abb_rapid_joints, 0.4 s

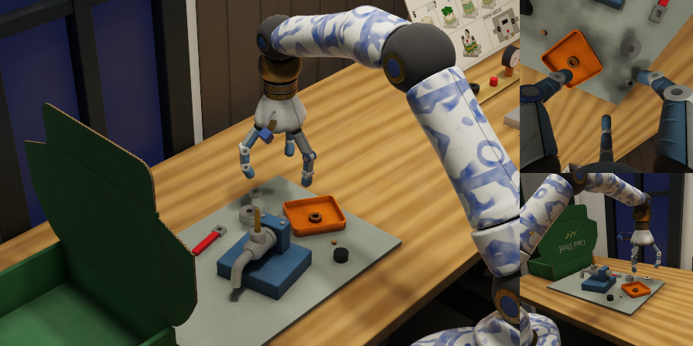R joints 22 41 0 71 0 69 -8, 577 -207 101, -2 0 -100, 97 -23 -2, 100, tips 0 -62 146, 49 28 147, -49 28 147. Torso joints 467. Base. Camera -108 898 957, 46 -69 -56, -84 -55 -1
MoveAbsJ [21.6,40.7,-0.1,71.0,-0.5,69.2,-8.2], vmax, fine, tool0;
g_MoveTo 100.4;
Set_thumb [0.0,-61.6,146.4];
Set_index [49.4,28.4,146.8];
Set_middle [-48.5,28.0,146.6];
Set_torso [466.6];
Set_base [0.0,0.0,0.0];

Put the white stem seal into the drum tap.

MoveAbsJ [20.3,51.2,0.0,55.4,-0.5,73.9,-7.0], vmax, fine, tool0;
g_MoveTo 67.9;
Set_thumb [0.0,-48.5,146.3];
Set_index [32.8,18.6,138.7];
Set_middle [-31.9,18.4,137.5];
